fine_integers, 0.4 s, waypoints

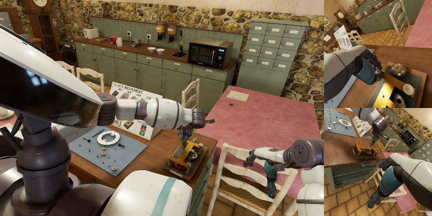R 495 -456 251, 0 0 -100, 87 50 0, 119, tips 21 -14 152, 30 130 154, 6 130 155. L 820 -114 99, 2 3 -100, -77 -64 -4, 11, tips 19 -43 153, 34 -75 155, 9 -75 154. Base. Camera -108 -245 837, 83 25 -50, 30 -95 3
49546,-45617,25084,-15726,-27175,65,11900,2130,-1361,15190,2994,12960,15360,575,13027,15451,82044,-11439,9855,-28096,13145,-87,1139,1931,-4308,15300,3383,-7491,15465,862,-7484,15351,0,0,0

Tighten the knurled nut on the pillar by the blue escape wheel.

49539,-45560,25094,-15727,-27176,85,11900,2124,-1353,15192,2996,12954,15362,572,13022,15453,82111,-11201,9965,-22769,21168,-323,0,2377,-6570,14465,3181,-6429,15121,794,-6715,15035,-14,-1,-2
